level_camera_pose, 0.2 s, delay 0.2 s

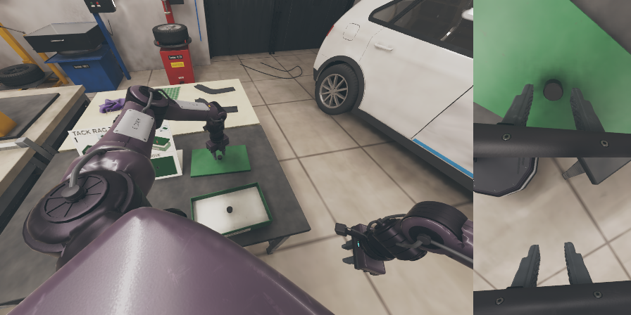R 354 588 81, 0 100 0, 33 0 94, 30. L -97 668 565, 0 100 -1, 78 0 63, 46. Base. Head 36 50. Camera 721, 0 77 63, 100 0 0
R588647270500600500533500594030 L476667391500600499578500563046 B500500500 E500500

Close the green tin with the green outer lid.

R589647270500600500533500594030 L476672391
